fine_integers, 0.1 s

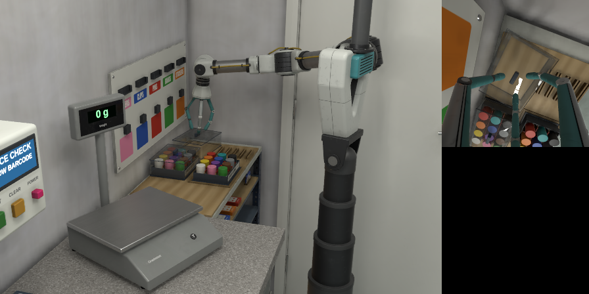R 768 -253 113, 9 4 -100, -99 -12 -9, 56, tips 0 -34 199, 30 18 200, -30 17 200. Base. Camera -603 1605 878, 52 -78 -35, -83 -56 0
76840,-25309,11279,-22854,20267,-670,5593,0,-3393,19930,2995,1750,19974,-2971,1748,19951,0,0,0

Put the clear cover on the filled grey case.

76984,-25421,11028,-22958,20114,-815,5600,0,-3362,19925,3076,1783,19966,-2949,1746,19951,11,8,2
